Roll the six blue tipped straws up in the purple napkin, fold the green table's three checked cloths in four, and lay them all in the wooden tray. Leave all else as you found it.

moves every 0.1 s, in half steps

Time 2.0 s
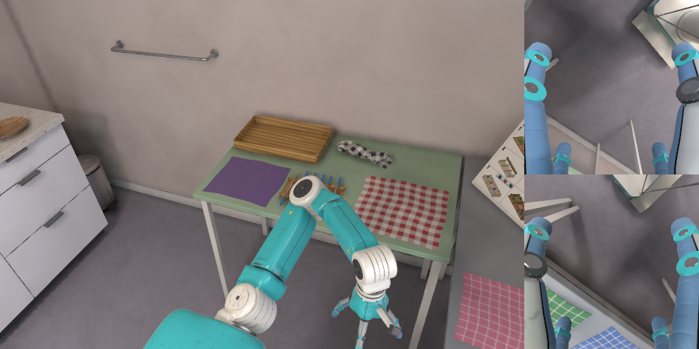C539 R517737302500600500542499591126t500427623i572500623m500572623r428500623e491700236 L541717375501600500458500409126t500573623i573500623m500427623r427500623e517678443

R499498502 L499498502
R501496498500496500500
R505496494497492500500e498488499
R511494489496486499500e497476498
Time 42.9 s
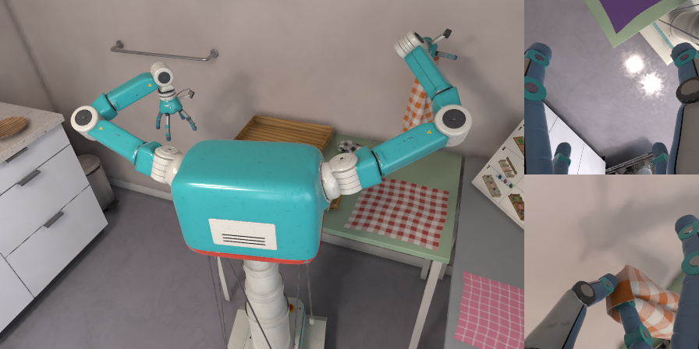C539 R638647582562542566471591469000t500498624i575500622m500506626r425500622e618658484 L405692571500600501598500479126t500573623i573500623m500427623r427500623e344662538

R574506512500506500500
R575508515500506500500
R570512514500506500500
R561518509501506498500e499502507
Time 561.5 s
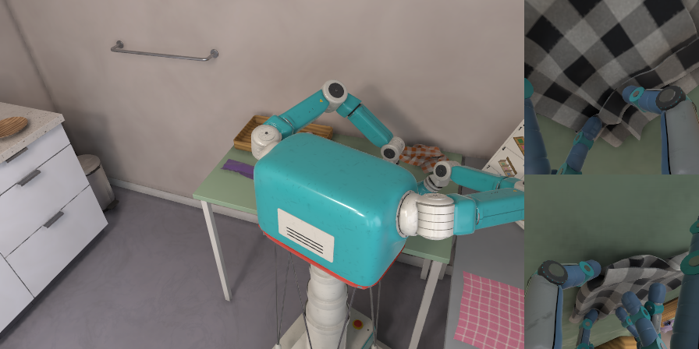C539 R613767520454587517414452516032t500477623i590500614m500523623r404500609e666699447 L600769539500600498401500490032t500523623i596500608m500477623r404500609e548673569

hold
Ri503500497
Ri503500497
Ri503500497
Ri505500496
hold
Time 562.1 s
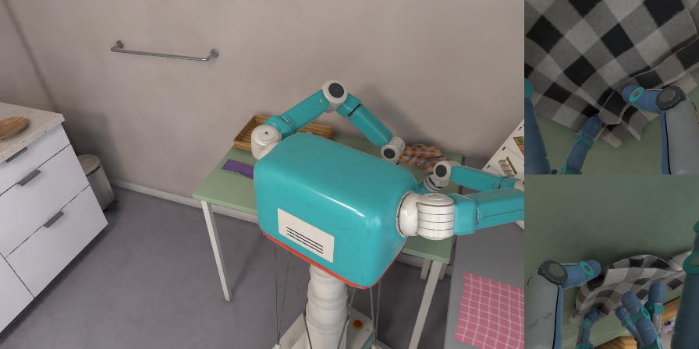C539 R613767520454587517414452516032t500477623i593500612m500523623r404500609e666699447 L600769539500600498401500490032t500523623i596500609m500477623r404500609e548673569

hold
R500492497500500497500 L498492499
R501484496499500494500 L497486500
R502476497501500493500 L497478500
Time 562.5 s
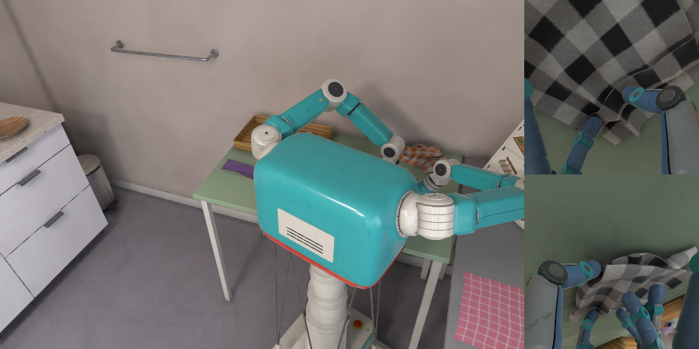C539 R613765519456588517413454517032t500477623i596500609m500523623r404500609e666698447 L600767539500600498401500490032t500523623i596500609m500477623r404500609e547672569

R502470497499500492500 L497472500
R501466496497502490500 L496468502
R498464496499502489500 L493466502e489474504
R492470494499500489500 L490470500498500499500e488476506
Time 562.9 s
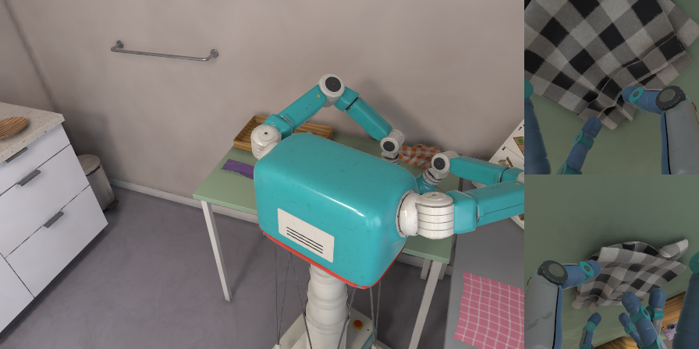C539 R613758519464592516410461518032t500477623i596500609m500523623r404500609e667692447 L599761540501600498401500490032t500523623i596500609m500477623r404500609e546668570

R487478490497500488500 L487478497e488480506
R480486487497502488500 L482484497
R475490486498502486500 L480488497498502499500
R474492485498500486500 L480490497
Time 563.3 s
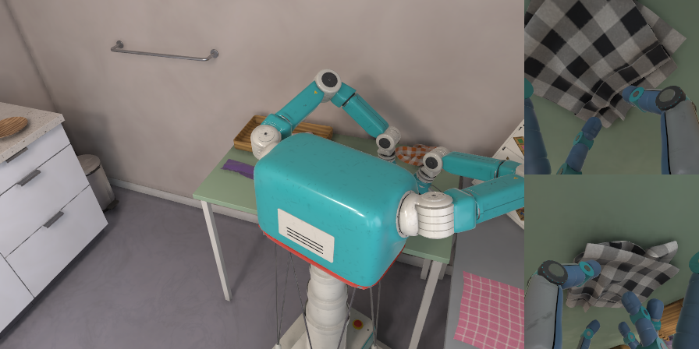C539 R609756516473595515406471520032t500477623i596500609m500523623r404500609e666688451 L595758539501600497400501490032t500523623i596500609m500477623r404500609e543664572

R471492485497500488500 L480488497
R471492485497500488500 L479488494497500500500
R474494485499500489500 L478490496
R475492486499502489500 L480490497498502499500i501500499
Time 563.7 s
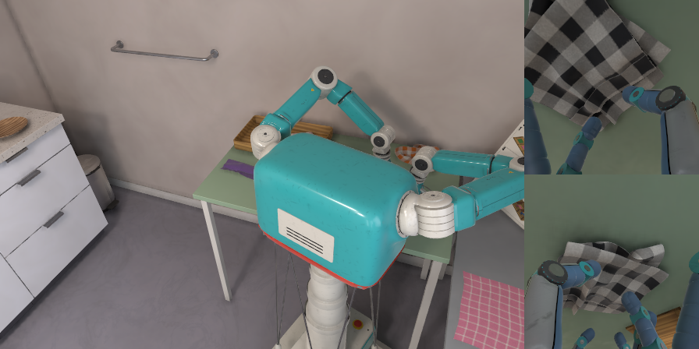C539 R604755513482597513404480521032t500477623i596500609m500523623r404500609e664685456 L591756539501600495400501491032t500523623i596500609m500477623r404500609e540662574

R473492486497502488500 L480488497i500500499
R471494485498500486500e482484537 L480488497498500499500i501500499
R473494486498500486500m500500501 L481490495i501500499
R475492486499500489500 L482490497i503500497
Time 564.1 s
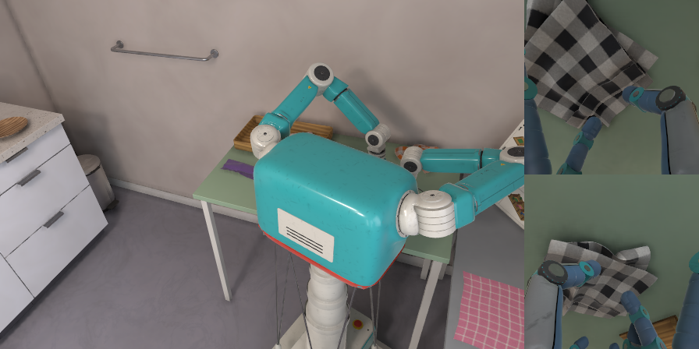C539 R599754510491599512403488521031t500477623i596500609m500522623r404500609e661682463 L587755539502600494400502491032t500523623i594500611m500477623r404500609e537659575

R477494487497502490500m500501501 L482492497497500500500i504500496
R483496489498502493500 L487492497i503500497
R488496493499500494500 L490494497i502500498
hold
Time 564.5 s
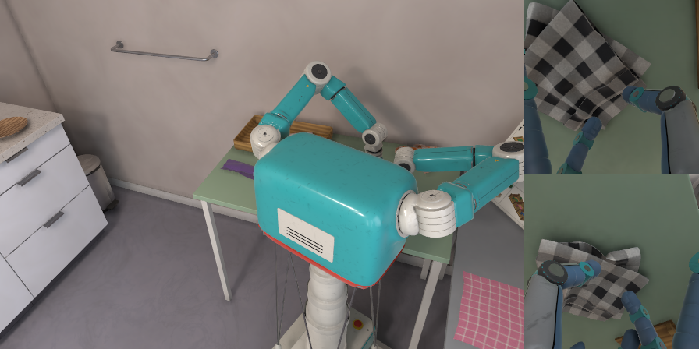C539 R595753508497599510403495522032t500477623i596500609m500523624r404500609e658681468 L584754538502600493400502491032t500523623i594500610m500477623r404500609e535658577

hold
Li502500498
hold
L498498499500502500500
R500496497498500499500 L497498498500504500500t500496498i502500498m500507497r501500500
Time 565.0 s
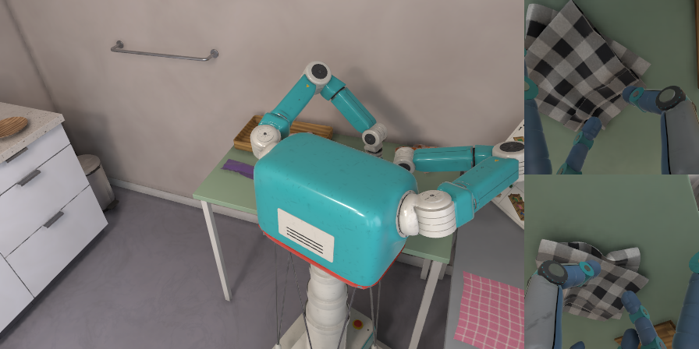C539 R595753508497599510403495522032t500477623i596500609m500523624r404500609e658681468 L584754538502600493400501492032t500522623i594500611m500477623r404500609e535658577

R502496497498502499500 L497496498501508498500t500498500m500502500r500500499
R506496495 L498496496501512498500t500495498i502500498m500508497r501500501
R509498492498502499500 L496496495503516500500t500490496i499500500m500514494r503500502
R510498490497502500500 L495498494503518500500t500499500i503500497m500502500r499500500
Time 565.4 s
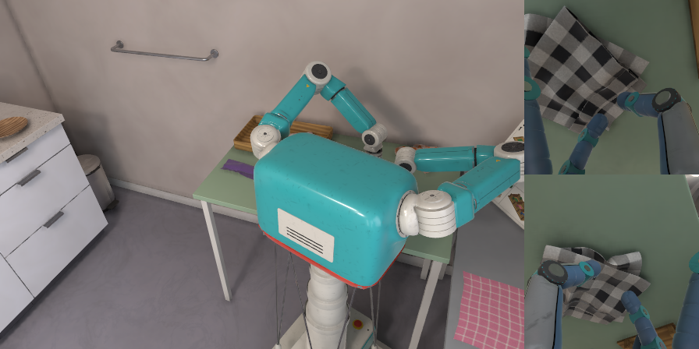C539 R597753507498600509403496523032t500477623i596500609m500523624r404500609e658681467 L584753538502600494400502500017t500516621i592500612m500486620r405500610e535658577

R510496490497504500500 L496498492502520501500t500505502i503500497m500493503
R512496491497504500500 L495498491502520501500t500507503i507500494
R512496491497504498500 L493498492501520498500e504496495
R512496491497504498500 L495498494501522498500i503500497
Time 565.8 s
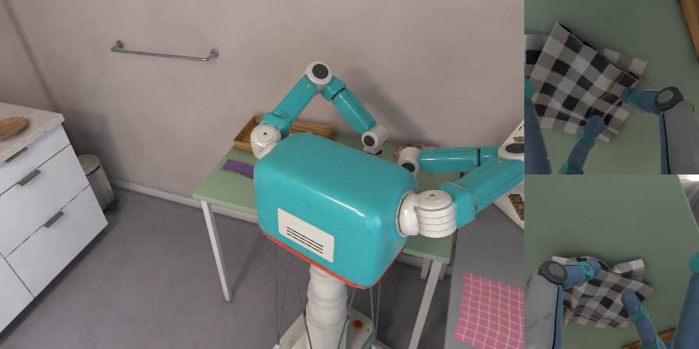C539 R600753505498600506404497527032t500477623i596500609m500523624r404500609e660680465 L582754536501600495402502518028t500521623i596500609m500480623r404500608e536658576

R512496491 L495496494503522500500i501500499
R512496491497502500500 L496496492503520500500
R512496491496504499500 L496496492503520500500
R512496491 L495498494503520500500
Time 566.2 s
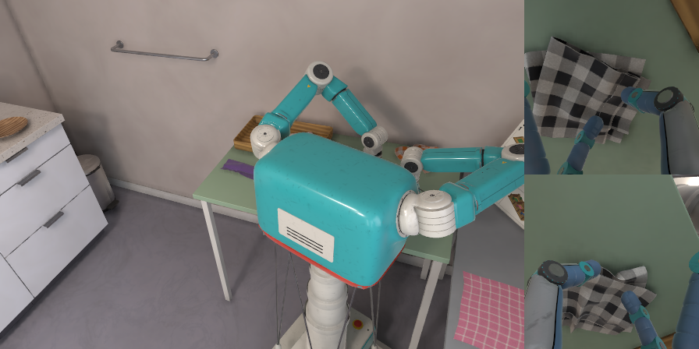C539 R602753503499600504404498529032t500477623i596500609m500523624r404500609e661679462 L582753535501600497406502533028t500521623i596500608m500479623r404500608e536658575

R512496491498504499500 L495498494503520500500
R510496490498504499500 L496498492502522501500
R510496490496504499500 L496496492500522500500
R512498491 L495496494501520498500
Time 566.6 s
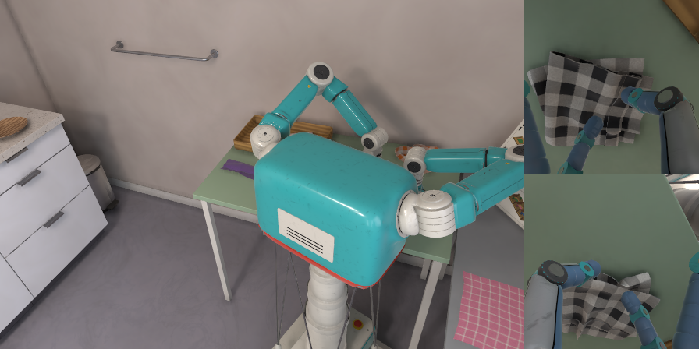C539 R605752501499600502405499532032t500477623i596500609m500523624r404500609e662679460 L581753533500600498412501548028t500521623i596500608m500479623r404500608e537658575

R512496491498502499500 L495498494503520500500
R513496490498504499500 L493498492503522500500
R513496490496504499500 L493498492503522500500e505496494
R509498492 L496498492503520500500e506494492
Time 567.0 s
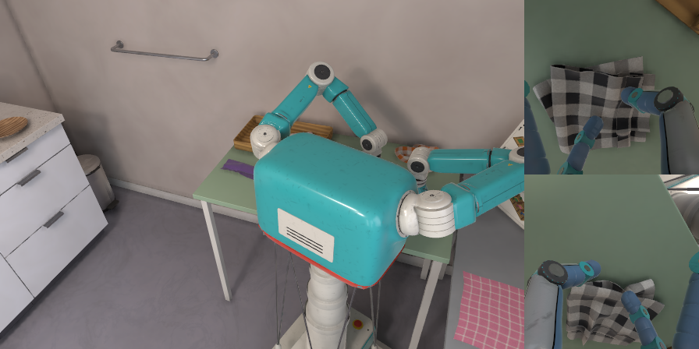C539 R608752500500600500406500533032t500477623i596500609m500523624r404500609e663678457 L580753532500600499420501560028t500521623i596500608m500479623r404500608e538658574

R508496493498502499500 L497498490502520501500e505496494
R509496492500504500500 L499498489500520500500
R508496493 L499500489500522500500
R506498495500502500500 L499500489500522500500
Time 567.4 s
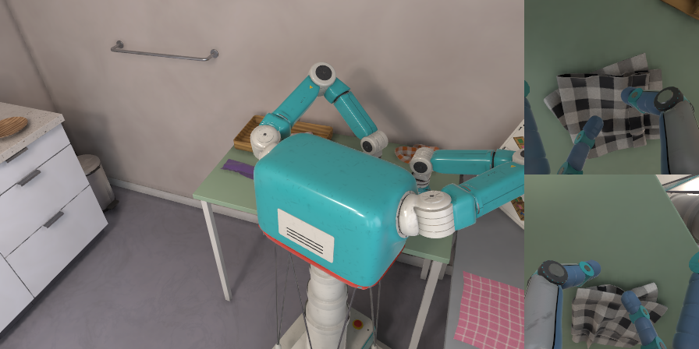C539 R610752498500600500406500535032t500477623i596500609m500523624r404500609e664678455 L580754530500600500433500574028t500521623i596500608m500479623r404500608e539658573

R506498495500502500500 L500500487501520498500
R508498493500504500500 L498500486501520498500
R508498493 L498500486502520501500
R506498495500502500500 L500502487502520501500
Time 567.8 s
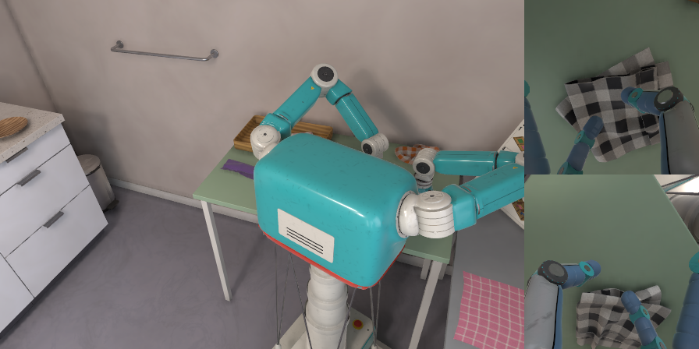C539 R612752497500600500407500537032t500477623i596500609m500523624r404500609e665678453 L580754527500600501445499583028t500521623i596500608m500479623r404500608e540659572

R506498495500502500500 L500502487500520500500
R508498493500504500500 L499500489500522500500
R508498493 L499500489500522500500
R506496495500502500500 L500500487501520498500
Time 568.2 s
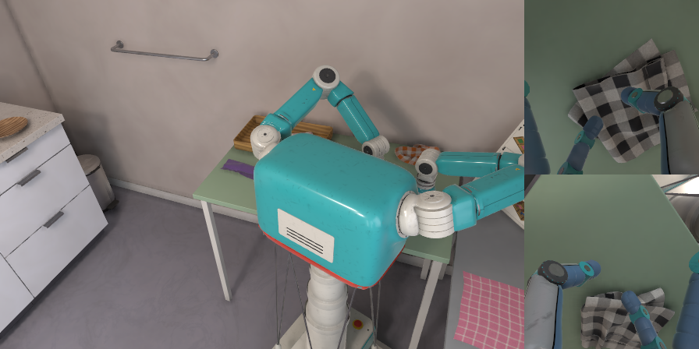C539 R613752496500600500408500539032t500477623i596500609m500523624r404500609e666678450 L580755525500600501457499590028t500521623i596500608m500479623r404500608e542660571

R506496495500502500500 L500500487503520500500
R508498493501504498500 L499500489502520501500e510498490
R508498493 L500500487500520500500e508500493
R506498495500502500500 L500500487500520500500e508502493
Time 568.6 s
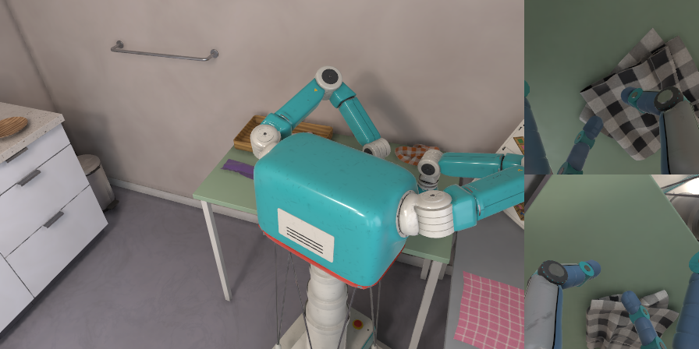C539 R615752495500600500409500541032t500477623i596500609m500523624r404500609e666677448 L580755523500600502472498596028t500521623i596500608m500479623r404500608e544660569

R506498495 L497502488500522500500e506504495
R509498495500502500500 L499500489500522500500e506500492
R508498493500504500500 L500500487500520500500e508504493
R508496493 L500500487503520500500
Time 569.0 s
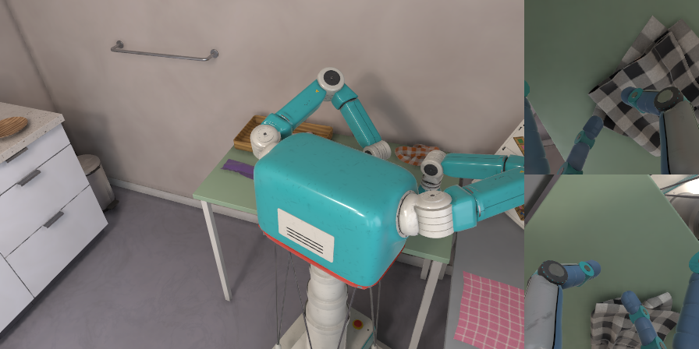C539 R617752494500600500410500543032t500477623i596500609m500523624r404500609e667677446 L580756520500600502490498599028t500521623i596500608m500479623r404500608e545661568

R506496495500502500500 L500500487503520500500
R508498493500504500500 L498500486500522500500
R508498493 L500502487500522500500
R506498495500502500500 L500506487500520500500
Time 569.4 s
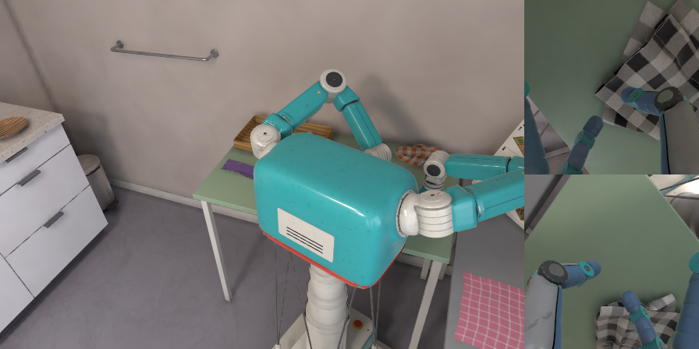C539 R619752493500600500411500545032t500477623i596500609m500523624r404500609e667677443 L580757517501600503506497600028t500521623i596500608m500479623r404500608e547662566

R505498496500504500500 L500510487503520500500
R505498496 L500516487503520500500
R504496495500504500500 L501518488502516501500
R502496497500504500500 L502514491500512500500
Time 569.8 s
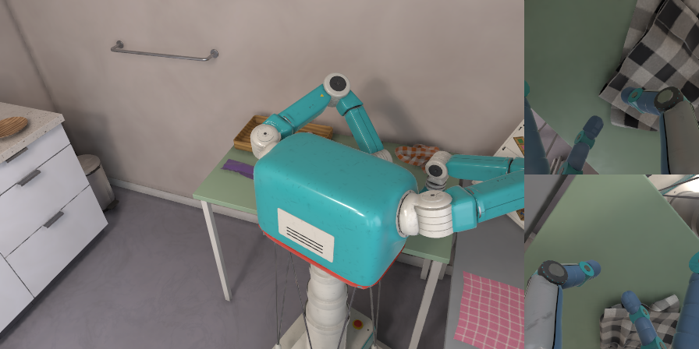C539 R620752492500600500412500548032t500477623i596500609m500523624r404500609e668677442 L580761515501600504520496598028t500521623i596500608m500479623r404500608e550665564

R501498498 L501508493501510498500
L501504496
hold
hold
hold
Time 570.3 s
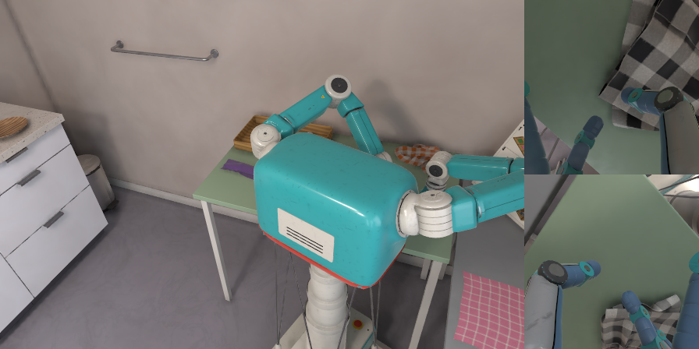C539 R621752492500600500412500548032t500477623i596500609m500523624r404500609e668677442 L580762514502600505523495597028t500521623i596500608m500479623r404500608e551666563

L498498499500498500500
L500502500
L500506500502496501500
L501508498502494501500
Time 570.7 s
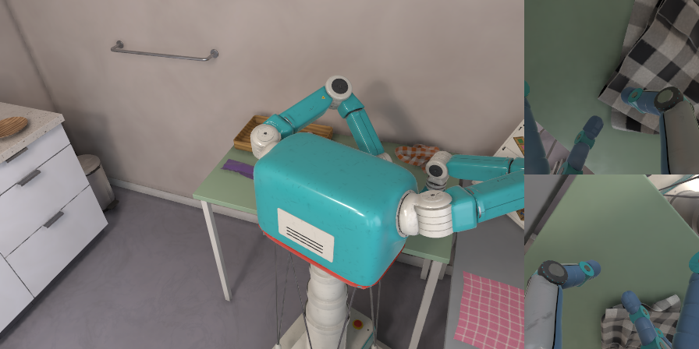C539 R620752492500600500412500548032t500477623i596500609m500523624r404500609e668677442 L581763514501600505521495598028t500521623i596500608m500479623r404500608e551667563

L503508500500492500500
L503510500500492500500
L501514498
L501516498500498500500e507506491
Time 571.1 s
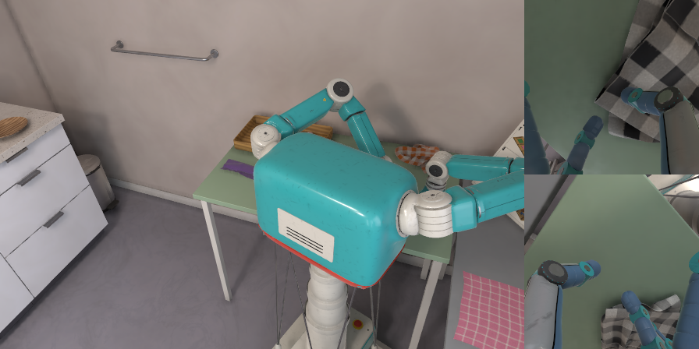C539 R620752492500600500412500548032t500477623i596500609m500523624r404500609e668677442 L581766514500600505516495599028t500521623i596500608m500479623r404500608e552669562

L500514500e506506492
L498512499e504514498
L498510499e503512500
L498508499
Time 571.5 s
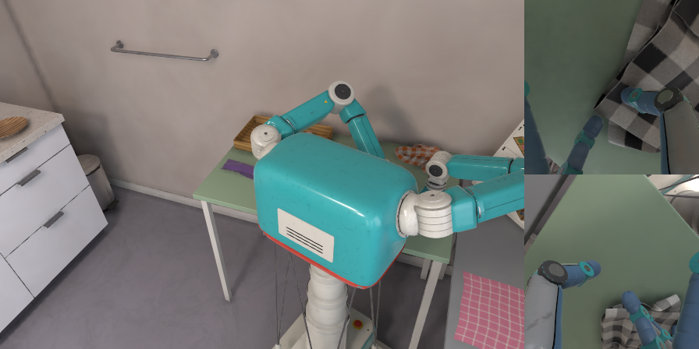C539 R620752492500600500412500548032t500477623i596500609m500523624r404500609e668677442 L581770514500600505516495599028t500521623i596500608m500479623r404500608e553671561

hold
hold
L500498500
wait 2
L498500499
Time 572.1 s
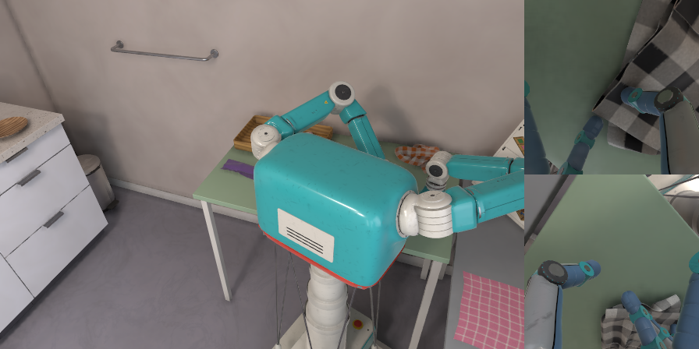C539 R621752492500600500412500548032t500477623i596500609m500523624r404500609e668677442 L581770514500600505516495599028t500521623i596500608m500479623r404500608e553671561

hold
L498502499
L498502499
L498502499
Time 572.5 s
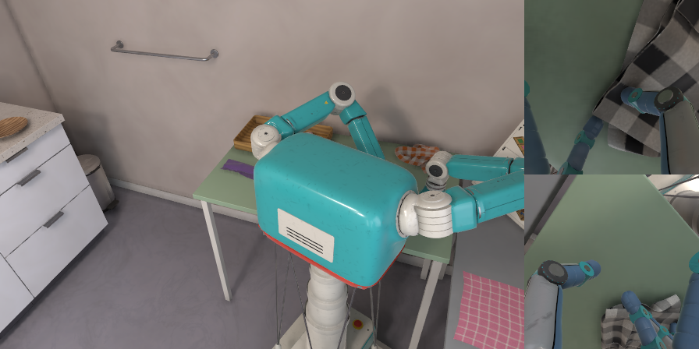C539 R620752492500600500412500548032t500477623i596500609m500523624r404500609e668677442 L581771514501600505516495599028t500521623i596500608m500479623r404500608e553672561

L498502499
hold
hold
Lt500500501
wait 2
L498502499
Lt500496500m500503500
L499502502t500495500m500504500
L500502503t500495500m500504500
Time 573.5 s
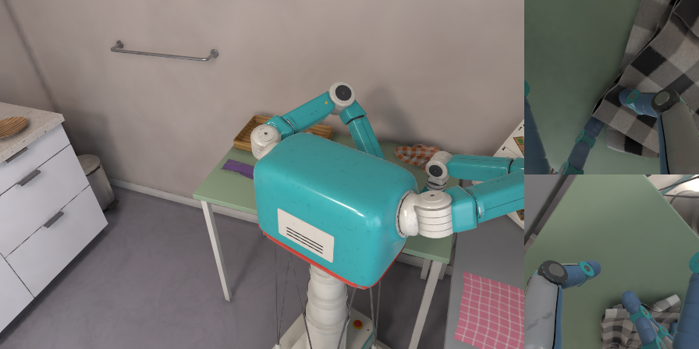C539 R620752492500600500412500548032t500477623i596500609m500523624r404500609e668677442 L581771515501600506516494599023t500518623i596500608m500481623r404500608e553672561

L500502503t500495500m500504500
L499500502t500496500m500504500
L498500503t500496500m500505500
L498502503t500496500m500505500
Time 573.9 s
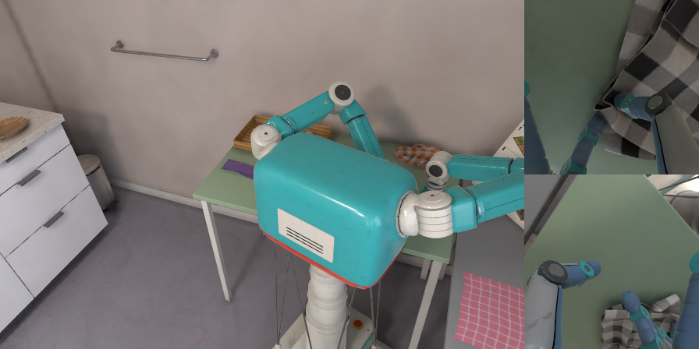C539 R620752492500600500412500548032t500477623i596500609m500523624r404500609e668677442 L582771516501600505516494599013t500512623i596500608m500485623r404500608e553672562

L499502502t500496500m500505500
Lm500505500
Lt500502500m500506499
Lm500507499
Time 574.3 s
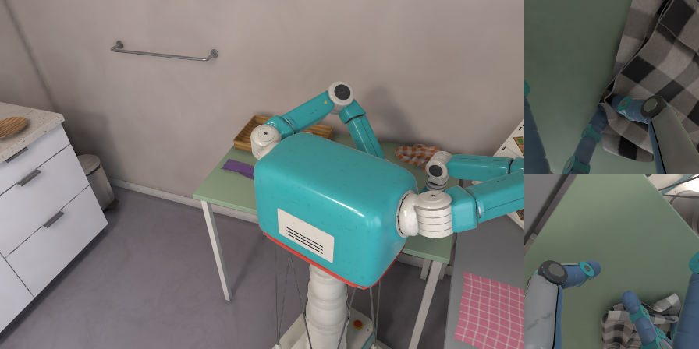C539 R620752492500600500412500548032t500477623i596500609m500523624r404500609e668677442 L582771516501600505516495599008t500510623i596500608m500488624r404500608e553672562

Lm500508499
L498500499
Lt500501501m500509501
Lm500509500
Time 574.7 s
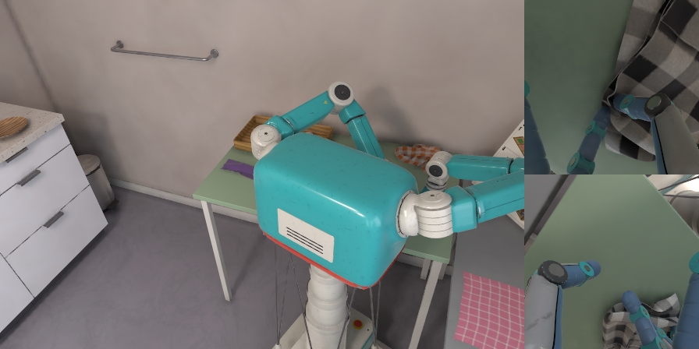C539 R620752492500600500412500548032t500477623i596500609m500523624r404500609e668677442 L582771516501600505516495599005t500512623i596500608m500494626r404500608e553672562

L499502502t500494497i499500501m500515493r501500501
Lt500480488i496500503m500530475r503500503
Lt500470477i495500504m500540454r505500504
Lt500469474i495500504m500542448r506500505
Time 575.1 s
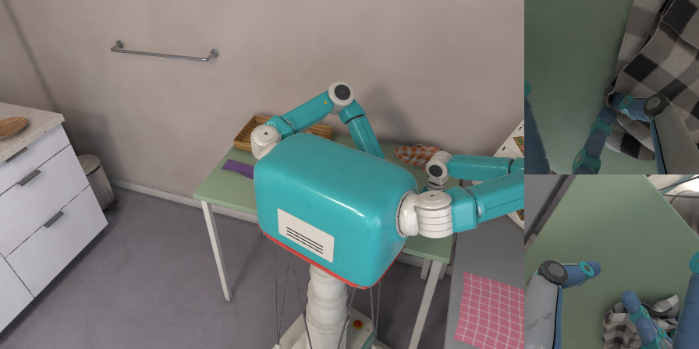C539 R620752492500600500412500548032t500477623i596500609m500523624r404500609e668677442 L582771516501600505516495599000t500511622i593500611m500498625r406500611e553672562

Li495500504r505500504
Rm500499500 Li495500504r505500504
Rt500504499i499500500m500493498r501500500 L499496502i494500504r505500504
Rt500502500i500500499m500498500r500500499 L499486504499502502500i494500504r505500503
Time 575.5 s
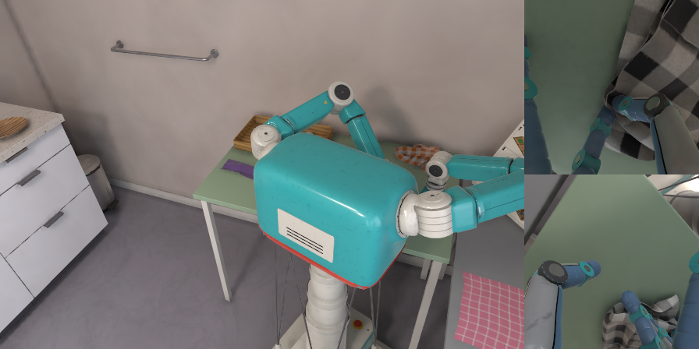C539 R620752492500600500412500548029t500478623i595500609m500521623r404500609e668677442 L582771516501600505516495599000t500510622i587500616m500498625r412500615e553672562

R497498500i501500499r499500499 L501476506497506500500i494500504r503500502
R496498499500502500500i503500497r498500498 L502466507496508499500i494500503r502500501
R494498501r498500498 L502460507496510499500r503500502
R494500501m500501500r497500497 L501458508494510501500i497500502
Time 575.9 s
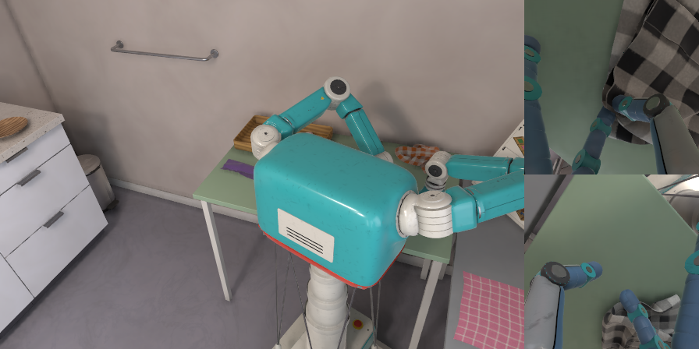C539 R620752492500600500413500549027t500479623i594500611m500520623r406500611e668677442 L582764518501600502522498598000t500510622i580500620m500498625r416500618e549668565

R492500501501502498500r498500498 L500462513496512502500i496500502r503500502
R488500503 L502470517499514502500r501500501
R482500507500502500500 L502478520500514500500i498500501
R479500507500504500500r498500498 L503480522500514500500i499500500r499500499
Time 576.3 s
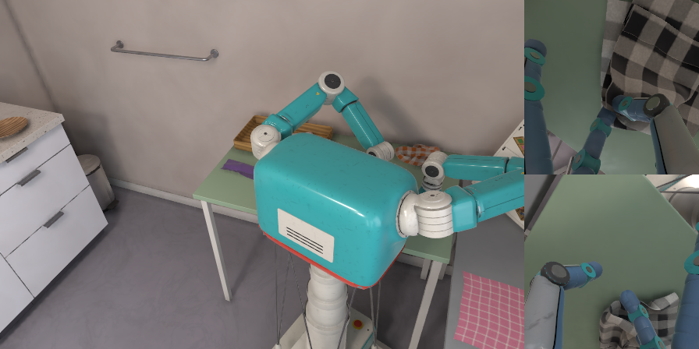C539 R617753493500600500413500550028t500479623i593500611m500521623r407500612e667678445 L583758521500600500531500595000t500510622i577500622m500498625r418500619e545665569

R479500507 L503482522500514500500i499500500r498500498
R479502507500502500500r498500498e490500525 L503484522500514500500e486490512
R479502507500504500500r496500496 L500484523500516500500e484486511
R479500507500504500500 L502484524500516500500m500542449e483490512
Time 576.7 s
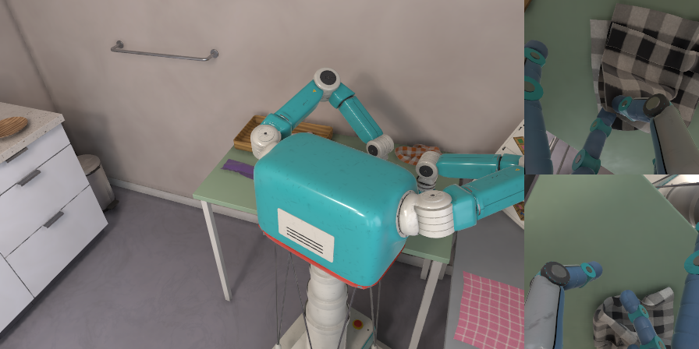C539 R613754495500600500415500552028t500479623i593500611m500521623r408500612e666678450 L583755526500600500542500591000t500510622i575500622m500498625r420500620e542662572

R479500507500504500500 L502484524500516500500
R479500507 L503482522500514500500t500472476
R478502508500504500500 L502484524500514500500t500473477
R475502509 L503486525500516500500
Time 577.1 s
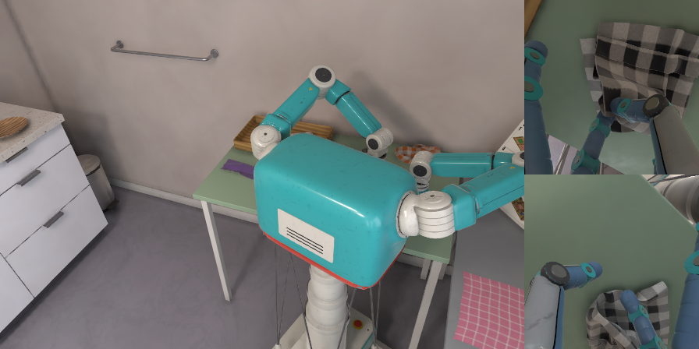C539 R609754497500600500416500555028t500479623i593500611m500521623r408500612e664680456 L584752532500600500552500585000t500508620i575500622m500498625r420500620e538662575

R473504509500504500500 L505490526500516500500
R471504511501506498500 L505492529500516500500
R471504511501506498500 L505494529500516500500
R470504512500504500500 L507494531501514498500
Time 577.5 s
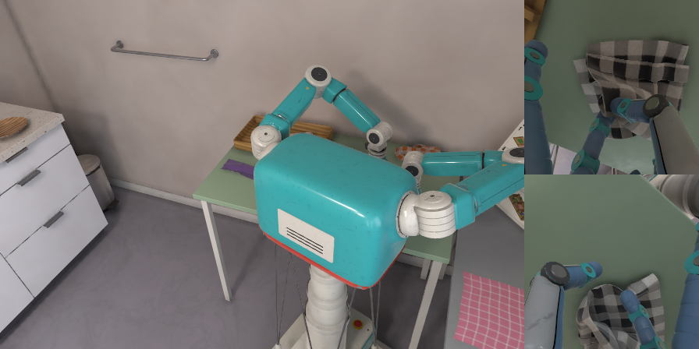C539 R603756500501600500418501558028t500479623i593500611m500521623r408500612e661682462 L586750539499600500562500578000t500508620i575500622m500498625r420500620e535662578

R471506511500504500500 L506494528501514498500
R475504509500504500500 L504496524500512500500
R481502505500504500500 L504496518500510500500
R485502503 L502496514500508500500
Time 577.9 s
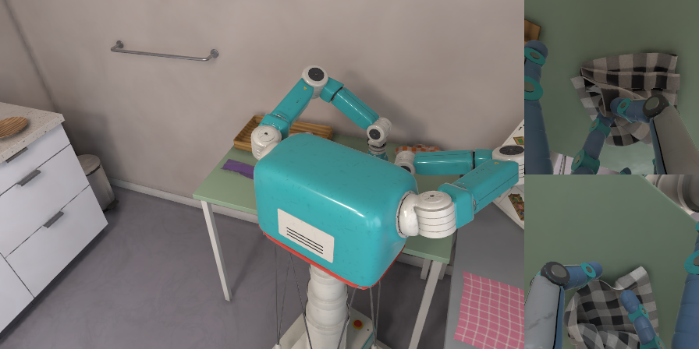C539 R598757502501600499420501560028t500479623i593500611m500521623r408500612e658684468 L587750544500600500568500573000t500508620i575500622m500498625r420500620e533664580

R492500501
hold
hold
hold
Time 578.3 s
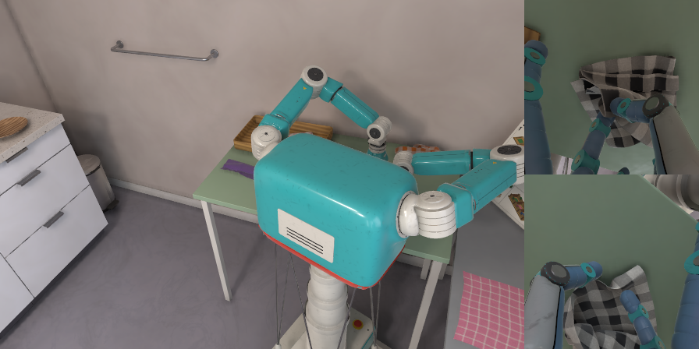C539 R597758502500600500420501561028t500479623i593500611m500521623r408500612e658684469 L587750545500600500570500571000t500508620i575500622m500498625r420500620e533664580

R497498500500502500500
R497498500502504501500 L500496500
R496500502502506501500
R496500502500508500500
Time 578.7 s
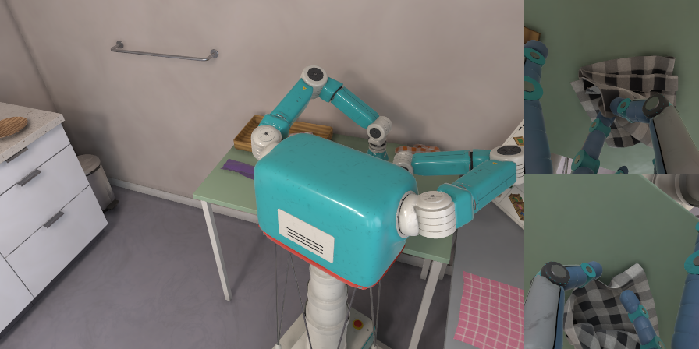C539 R596758503500600500422500563028t500479623i593500611m500521623r408500612e658685469 L587750545500600500570500571000t500508620i575500622m500498625r420500620e533664580

R493500502500508500500 L498498499
R493502502502510501500
R493502502502510501500
R493502502502510501500
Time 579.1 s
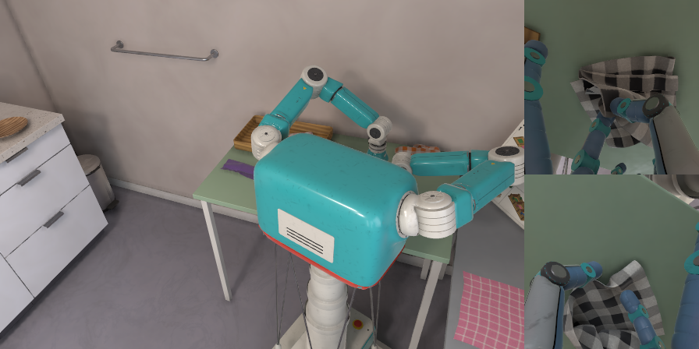C539 R595759504499600501427499569028t500479623i593500611m500521623r408500612e657686470 L587750545500600500570500571000t500508620i575500622m500498625r420500620e533664580

R493502502502510501500
R493500502502510501500
R493500502502510501500
R493502502501510498500
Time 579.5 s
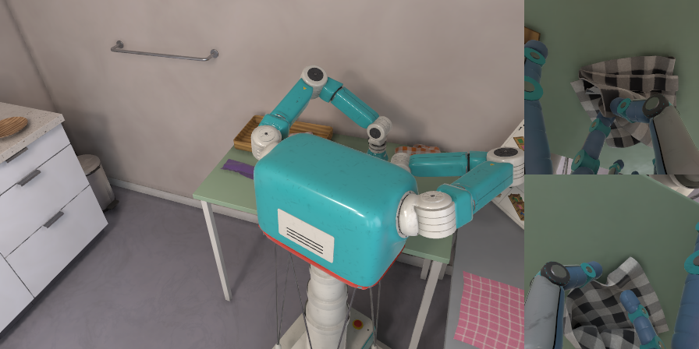C539 R594759504498600502432498574028t500479623i593500611m500521623r408500612e657687470 L587750545500600500570500571000t500508620i575500622m500498625r420500620e533664580

R493502502501510498500
R495502504502510501500
R495500504502510501500
R493500502502510501500
